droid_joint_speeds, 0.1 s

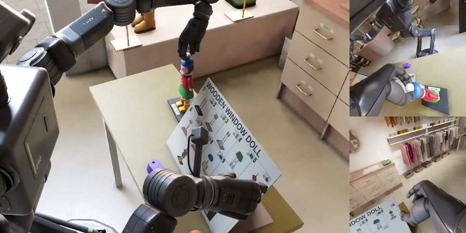R joints 84 50 -58 111 -121 66 -82, 571 -130 376, 28 71 -65, 93 -37 0, 24, tips 15 20 124, 15 74 125, 6 43 74, -10 40 66, -21 39 60. L joints 117 52 -125 41 139 -115 -131, 458 488 271, 0 -1 -100, 52 85 0, 18, tips 15 -28 124, 24 -61 125, 6 -61 125, -10 -43 56, -22 -42 51. Torso joints 245. Base. Camera 424 -565 982, -1 72 -70, 100 2 1

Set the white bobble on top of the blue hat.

[0.00, 0.01, 0.00, 0.00, 0.00, 0.00, 0.00, 0.75, 0.000, 0.000, 0.000, 0.000, 0.000, 0.000, 0.000, 0.000, 0.000, 0.000, 0.000, 0.000, 0.000, 0.000, 0.000, 0.00, 0.01, 0.00, 0.01, -0.01, 0.01, 0.00, 0.97, 0.000, 0.000, 0.000, 0.000, 0.000, 0.000, 0.000, 0.000, 0.000, 0.000, 0.000, 0.000, 0.000, 0.000, 0.000, 0.000, 0.000, 0.000, 0.00]
